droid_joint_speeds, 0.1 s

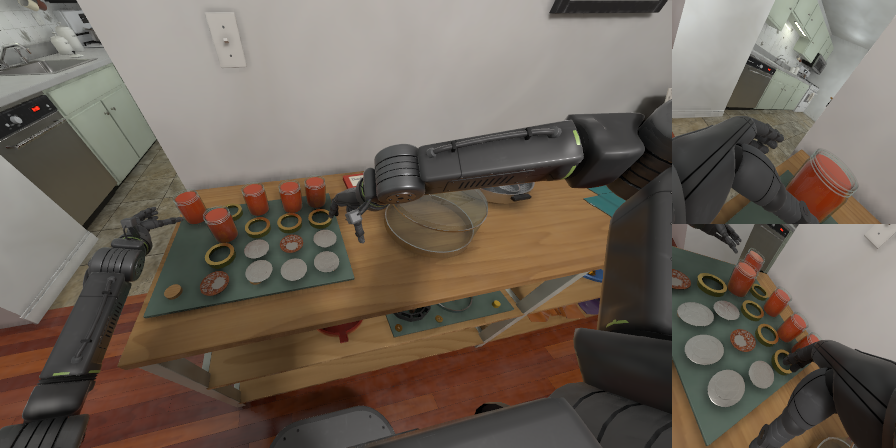R joints 120 48 -117 126 70 -53 61, 474 -106 923, 0 0 -100, 90 43 0, 81, tips 12 -10 103, 20 89 104, 5 89 105, -8 34 55, -18 33 50. L joints 22 36 -10 86 14 -29 103, 680 368 851, 81 -51 -30, -53 -85 0, 81, tips 12 11 103, 18 -89 104, 3 -90 106, -11 -90 102, -24 -88 86. Torso joints 609. Base. Head -11 45. Camera 133 -15 1281, 69 -14 -71, -19 -98 0

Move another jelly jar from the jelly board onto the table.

[0.00, 0.00, 0.00, 0.00, 0.00, 0.00, 0.00, 0.00, 0.000, 0.000, 0.000, 0.000, 0.000, 0.000, 0.000, 0.000, 0.000, 0.000, 0.000, 0.000, 0.000, 0.000, 0.000, 0.24, -0.24, -0.10, -0.36, -0.14, 0.12, -0.07, 0.00, 0.000, 0.000, 0.000, 0.000, 0.000, 0.000, 0.000, 0.000, 0.000, 0.000, 0.000, 0.000, 0.000, 0.000, 0.000, 0.000, 0.000, 0.000, 0.00, 0.00, 0.00]
